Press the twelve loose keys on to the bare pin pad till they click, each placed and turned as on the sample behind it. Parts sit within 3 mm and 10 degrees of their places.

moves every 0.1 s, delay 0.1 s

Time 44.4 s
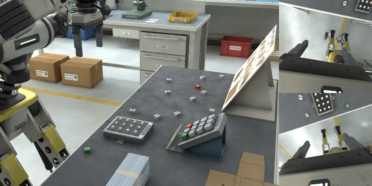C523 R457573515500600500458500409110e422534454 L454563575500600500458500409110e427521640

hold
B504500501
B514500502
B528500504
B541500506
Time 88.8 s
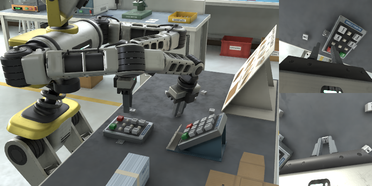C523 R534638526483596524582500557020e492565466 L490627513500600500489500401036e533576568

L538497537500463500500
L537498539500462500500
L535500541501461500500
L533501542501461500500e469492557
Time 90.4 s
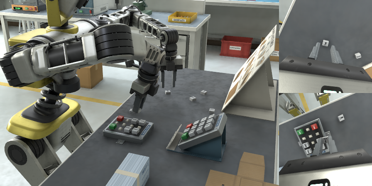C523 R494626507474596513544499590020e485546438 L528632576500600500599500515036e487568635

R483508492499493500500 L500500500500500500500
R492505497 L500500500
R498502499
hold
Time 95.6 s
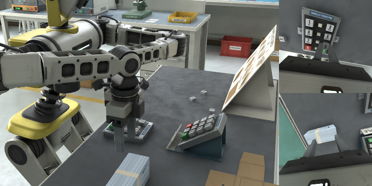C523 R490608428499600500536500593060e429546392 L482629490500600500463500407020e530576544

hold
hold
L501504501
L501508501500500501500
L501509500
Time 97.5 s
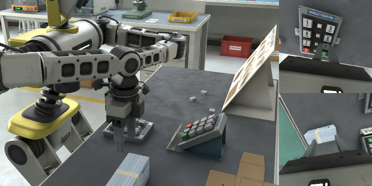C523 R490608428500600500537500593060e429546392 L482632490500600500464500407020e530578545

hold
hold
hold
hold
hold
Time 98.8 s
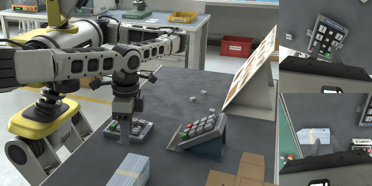C523 R491610438500600499507501600036e434545393 L490627498500600500488500401036e532575554

R502506545501460500500 L538497536500465500500
R502508547500459500500 L539498537501464500500
R501508547500458500500 L539499537501464500500
R501508546501458500500e538498523 L539500537500464500500
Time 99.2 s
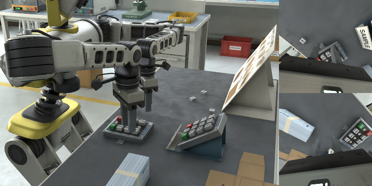C523 R491613460499600499442501581036e453542402 L508626516500600500546500411036e531574584

R501508546501458500500 L539500538500464500500
R501508546501459500500 L539500537501464500500
R502508546501459500500 L539500537501464500500
R502509546501458500500 L539501537500464500500
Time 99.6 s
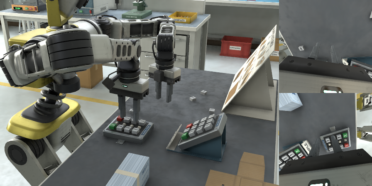C523 R491617480500600499405500531036e469543415 L525626533499600500586500449036e522573605

R501509547500458500500e533505538 L539502537500465500500
R501509547500459499500 L539502537501465499500
R501510546501459500500 L539502537501464499500
R501511545501458500500 L539503537500464500500e487495515
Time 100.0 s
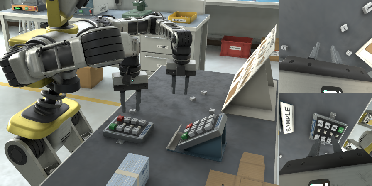C523 R491620498500600499403500476036e480545428 L540626547500600500600500494036e515573614

R502511546501458500500 L539504537500464500500
R502512546500458500500 L539505537500464499500
R501514545500459500500 L537506536501466500500
R501514540501464500500 L533507532501470500500
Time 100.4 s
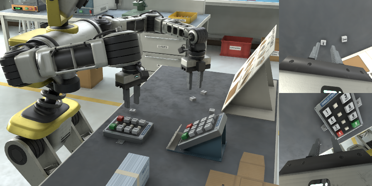C523 R491626521500600499442499418036e490553452 L558629566499600500585501552036e510572619

R501514533501471500500 L528508526500474499500
R501513522501480499500 L520509517500482499500
R500512513500488499500 L512509510501490499500
R500507505500494500500 L505505504501495500500
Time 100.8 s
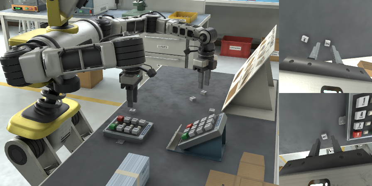C523 R491631531500600500470500405036e492558461 L567632574499600500568501574036e510573619

L501502501
L500500500
L500500500500501499500
hold
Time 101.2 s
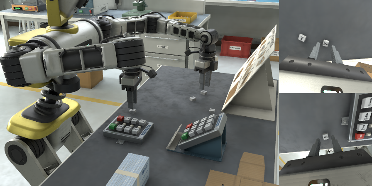C523 R491633532500600500474500404036e492559462 L567633575499600500565500576036e511573619

hold
R500510500
R500518500
R500515500
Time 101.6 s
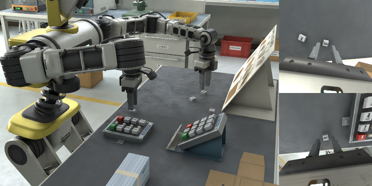C523 R491637532500600500473500404036e492561463 L567633575500600500566500575036e511573619

R500508500500500500464
hold
hold
hold
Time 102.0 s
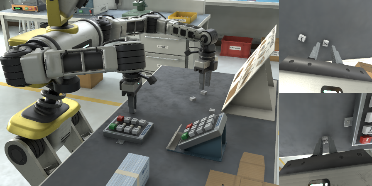C523 R491639532500600500473500404018e492562463 L567633575500600500566500575036e511573619

R500498499
R499490496500505500500
R498480492500511500500
R497477485500521500500
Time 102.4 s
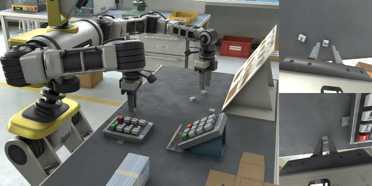C523 R491636531500600500468500405018e492561462 L567633575500600500566500575036e511573619

R496479477500532500500e495480477
R494484472500539500500
R494488470500542500500
R494492469500544500500
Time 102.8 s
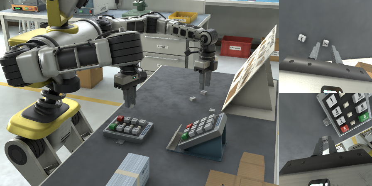C523 R489627520500600500427500431018e490553453 L567633575500600500566500575036e511573619

R494495469500544501500
R493498469500544501500
R493500469500543500500
R494503473500539500500
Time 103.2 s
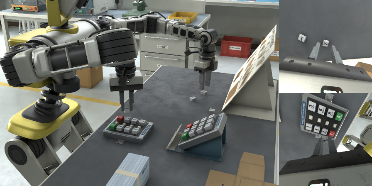C523 R487625507500600500400500491018e486548440 L567633575500600500566500575036e511573619

R496505477500533500500e490494484
R497506484499523500500
R498506490500514501500
R499505495500507501500
